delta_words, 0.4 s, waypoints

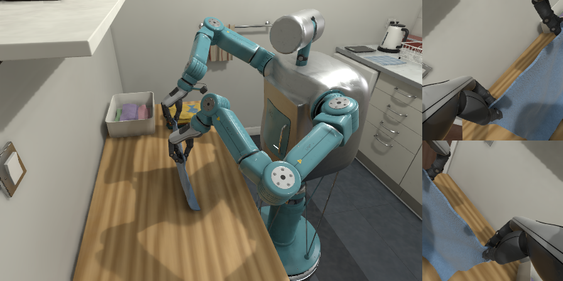R -150 526 915, -1 100 0, -92 -1 -38, 0, tips 17 40 125, 22 53 126, 4 44 125. L -95 538 690, -2 100 0, 99 2 11, 0, tips 16 -39 125, 21 -51 126, 4 -51 125. Base. Camera 772, 0 56 83, 100 0 0

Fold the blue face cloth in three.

R left 29 down 18 near 6 tipright 1t504542476i497471484m502488492 L left 29 down 18 near 8 tipaway 0 open 1t505458475i497528484m501513492 B500500500
